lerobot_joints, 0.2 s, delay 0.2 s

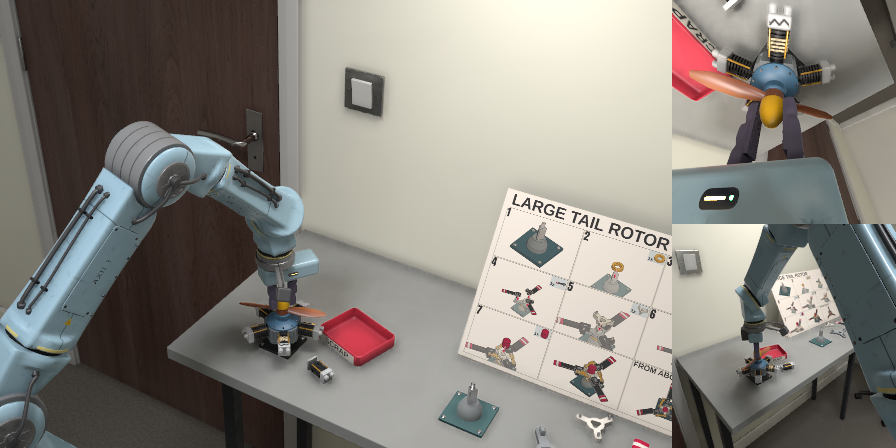R joints 20 38 10 98 -23 52 -74, 580 -117 105, 0 0 -100, -82 57 0, 24. Torso joints 509. Camera -461 -842 1092, 73 42 -54, 51 -86 2
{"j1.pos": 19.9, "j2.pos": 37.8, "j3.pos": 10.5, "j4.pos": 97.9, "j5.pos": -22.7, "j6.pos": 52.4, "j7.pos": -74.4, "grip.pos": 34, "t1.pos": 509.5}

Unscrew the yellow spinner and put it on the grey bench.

{"j1.pos": 29.0, "j2.pos": 39.2, "j3.pos": 22.6, "j4.pos": 98.1, "j5.pos": -34.0, "j6.pos": 53.8, "j7.pos": -116.0, "grip.pos": 0, "t1.pos": 509.5}
